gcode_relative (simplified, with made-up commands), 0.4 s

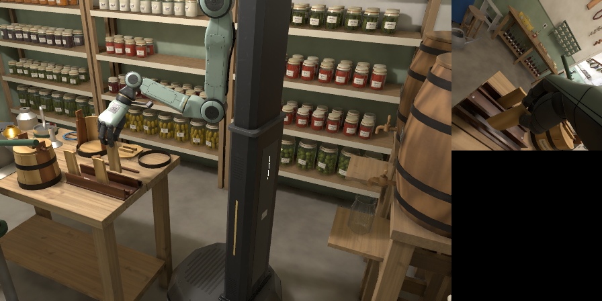R 401 279 196, 25 9 -97, -18 98 4, 5, tips 20 43 148, 31 67 150, 8 69 149, -13 50 69. Base. Camera -713 1124 837, 49 -75 -45, -83 -56 3

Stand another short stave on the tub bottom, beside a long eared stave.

G91 G1 X35.7 Y-10.2 Z8.0 A1.3 B0.5 C-14.6 S0.0
